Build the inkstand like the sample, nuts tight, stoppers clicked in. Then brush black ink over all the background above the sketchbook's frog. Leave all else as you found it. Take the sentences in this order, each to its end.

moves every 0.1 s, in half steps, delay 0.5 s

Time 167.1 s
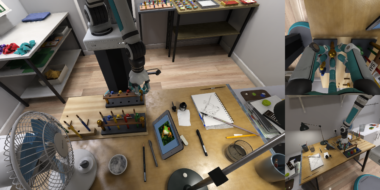C550 R493636376500600500430500429032t500476647i523493647m514520646r486519646l477492647e458493429

R498502501500396500500
R498502501500398500500
R498500501500400500500
R498500501500400500500
R498502501500400500500
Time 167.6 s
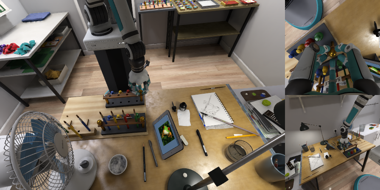C550 R492636376500600500522500402032t500476647i523493647m514520646r486519646l477492647e458493429

R499502502500398500500
R499502502500396500500
R498502501500396500500
R498502501500396500500
R498500501500394500500
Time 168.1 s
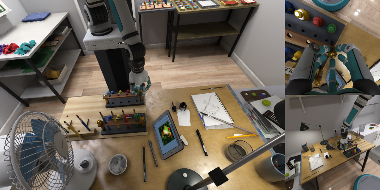C550 R492637376500600500593500463032t500476647i523493647m514520646r486519646l477492647e459493429

R499500502501394498500
R499502502501396498500
R498500501500420500500
R498498501498462499500
hold
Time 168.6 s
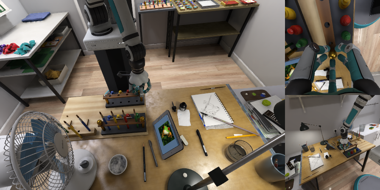C550 R492638376500600500581500558032t500476647i523493647m514520646r486519646l477492647e459494428

R498498501500500500500
hold
hold
Rt500504500i496501500m498497500r501498500l504502500
Rt500505500i495502500m497496500r503495500l505502500
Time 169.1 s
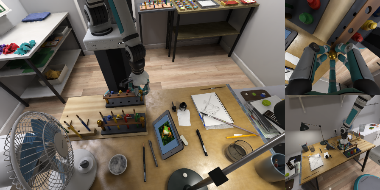C550 R492638376500600500527500596032t500476647i523493647m514520646r486519646l477492647e459494428

Rt500505500i495502500r505492500l505502500
Rt500505500i495502500m497496500r503496500l506502500
Rt500505500i495502500m499498500r501500500l505502500
Rt500511494i484505491m491487491r510487491l516505491
Rt500521486i470509478m482475479r518475479l529509478
Rt500523483i467510473m480472474r520472474l532510473
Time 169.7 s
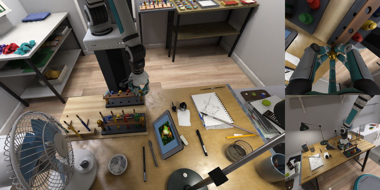C550 R492638376500600500527500596028t500479647i520493647m513518647r487518646l479493647e459494427

Rt500520486i470509476m482475478r519475477l529510477
Rt500521485i469509475m481474476r519474476l529511476
Rt500523484i466510473m479472474r521472474l531513474
Rt500525482i464511469m478470470r522471470l533514470
Rt500526481i463511468m477469469r523470469l534514469
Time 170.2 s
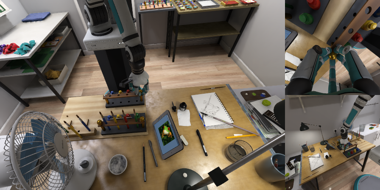C550 R492639376500600500527500596019t500483646i517495647m511515646r489514646l484495647e459494427

R499494502500522500500
R498494501500562500500l534515469
R498494501500590500500i463511467m477469468
R497494503500598500500
R497494503500598500500
R499494502500598500500
R499494502500598500500
